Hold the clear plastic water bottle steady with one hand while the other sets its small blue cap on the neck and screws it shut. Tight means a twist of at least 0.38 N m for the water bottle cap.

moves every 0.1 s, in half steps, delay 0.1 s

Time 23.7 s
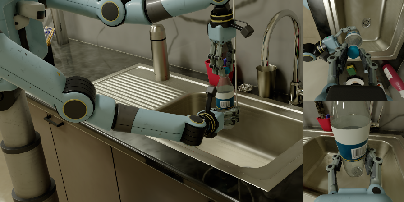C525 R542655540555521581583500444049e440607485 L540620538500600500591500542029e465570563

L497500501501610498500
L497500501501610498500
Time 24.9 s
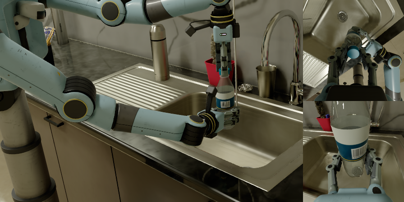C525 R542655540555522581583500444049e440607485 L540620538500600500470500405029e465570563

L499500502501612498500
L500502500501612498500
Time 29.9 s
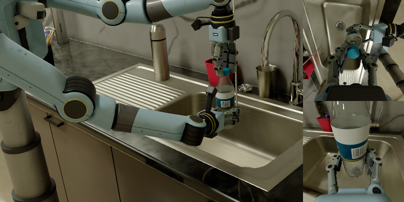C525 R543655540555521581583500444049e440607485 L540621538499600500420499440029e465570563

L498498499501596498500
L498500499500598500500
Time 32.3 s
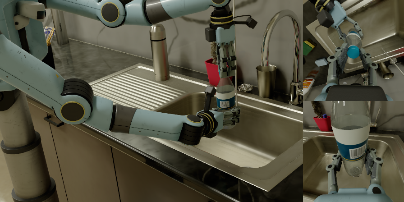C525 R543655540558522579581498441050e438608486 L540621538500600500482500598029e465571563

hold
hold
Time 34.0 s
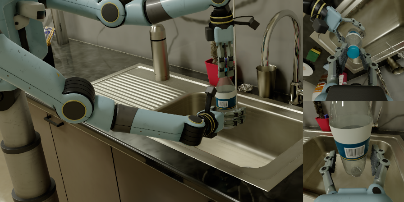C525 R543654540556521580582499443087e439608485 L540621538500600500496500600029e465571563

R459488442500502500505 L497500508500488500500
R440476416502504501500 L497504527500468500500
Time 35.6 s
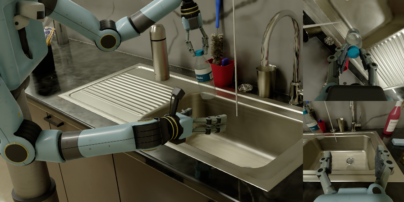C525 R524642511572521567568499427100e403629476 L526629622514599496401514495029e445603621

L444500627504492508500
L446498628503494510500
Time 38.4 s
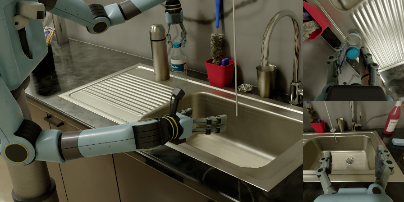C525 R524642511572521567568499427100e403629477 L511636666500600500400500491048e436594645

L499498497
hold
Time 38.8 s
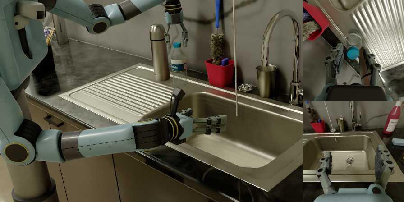C525 R524642511572521567568499427100e403629477 L511635666500600500400500491052e436594645

L499464496504502495507
L501440484511510487500
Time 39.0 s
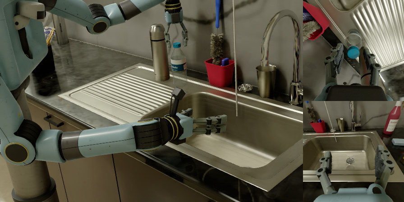C525 R524642511572521567568499427100e403629477 L511632665502600501400502491055e435594646

L503428467520518477512
L504444444526528467500
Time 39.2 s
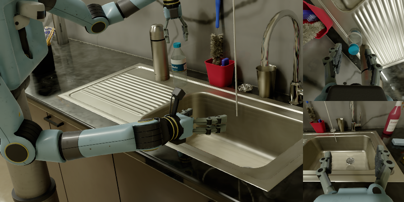C525 R524642511572521567568499427100e403629477 L511625663509599507400510498065e432595648

L503472423529538459509
L504496413528542455500
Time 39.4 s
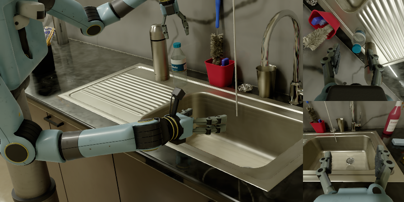C525 R524642511572521567568499427100e403629476 L512622655524596516403523511073e426599649

L510502415527542456503
L509500431520534465500
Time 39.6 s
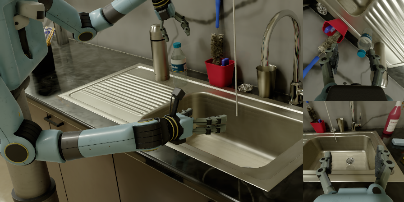C525 R524642511572521567568499427100e403629476 L513622647541589520411535528076e418604648

L506496451513524475500
L501496473507514485500
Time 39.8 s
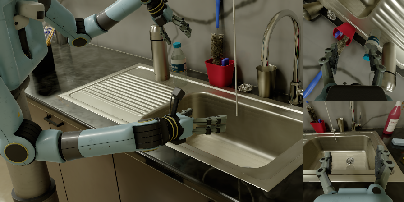C525 R524642511572521567568499427100e403629476 L513621641551583521417541538076e414607647

hold
hold
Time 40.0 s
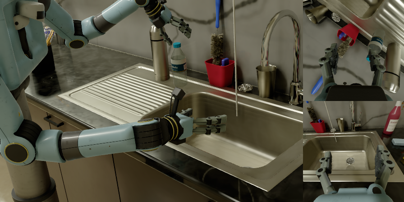C525 R524642511572521567568499427100e403629477 L513621640554582520420543541076e413608647

hold
hold
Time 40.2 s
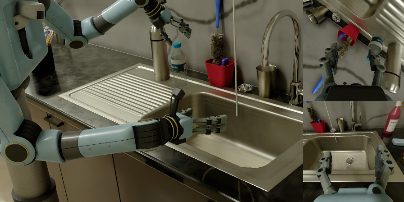C525 R524642511572521567568499427100e403629477 L513621640554582520419543541076e413607647

hold
hold
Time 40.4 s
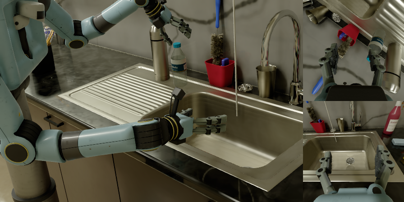C525 R524642511572521567568499427100e403629477 L513621640554582520419543541076e413607647

hold
hold
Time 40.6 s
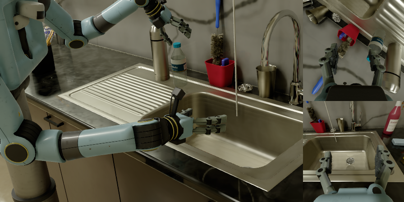C525 R524642511572521567568499427100e403629477 L513621640554582520419543541076e413607647

hold
hold
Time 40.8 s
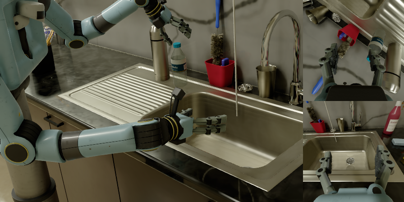C525 R524642511572521567568499427100e403629477 L513621640554582520419543541076e413607647

hold
hold
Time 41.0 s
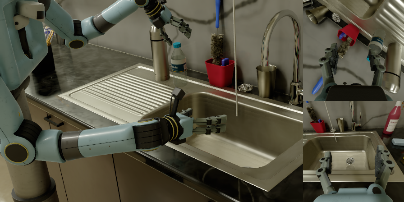C525 R524642511572521567568499427100e403629477 L513621640554582520419543541076e413607647

done
